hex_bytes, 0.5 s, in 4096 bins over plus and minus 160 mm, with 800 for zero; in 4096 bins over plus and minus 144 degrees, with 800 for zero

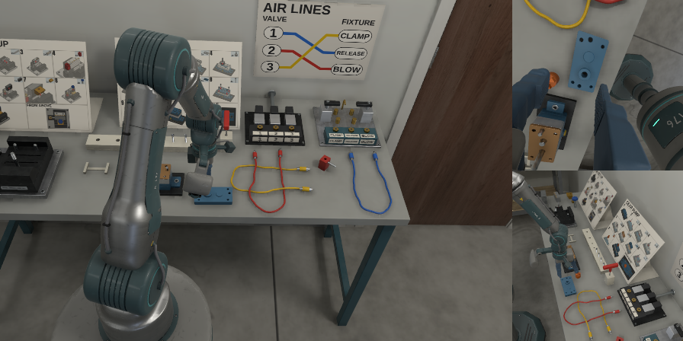R -88 990 847, -1 100 -6, 4 -6 -100, 69. Camera 1928, 4 73 68, 100 -6 0

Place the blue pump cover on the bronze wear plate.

8FB81EA2B8057FD8003C2
